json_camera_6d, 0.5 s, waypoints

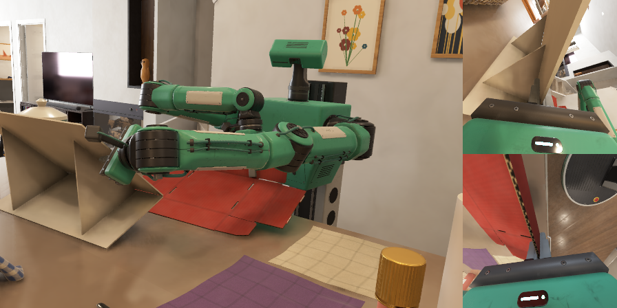R 64 54 1101, 6 100 -4, 49 0 87, 2. L -264 8 818, -66 7 75, 35 -85 39, 3. Base. Camera 1286, 6 -98 -20
{"right": {"position": [0.064, 0.054, 1.101], "rotation": [-0.871, 0.074, 0.485, 0.487, 0.003, 0.873], "gripper": 0.002}, "left": {"position": [-0.264, 0.008, 0.818], "rotation": [-0.666, -0.522, -0.533, 0.354, -0.850, 0.390], "gripper": 0.003}, "base": [0.000, 0.000, 0.000]}

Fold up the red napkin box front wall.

{"right": {"position": [0.065, 0.054, 1.101], "rotation": [-0.870, 0.076, 0.486, 0.488, 0.000, 0.873], "gripper": 0.000}, "left": {"position": [-0.251, 0.009, 0.825], "rotation": [-0.644, -0.591, -0.486, 0.368, -0.796, 0.480], "gripper": 0.000}, "base": [0.000, 0.000, 0.000]}
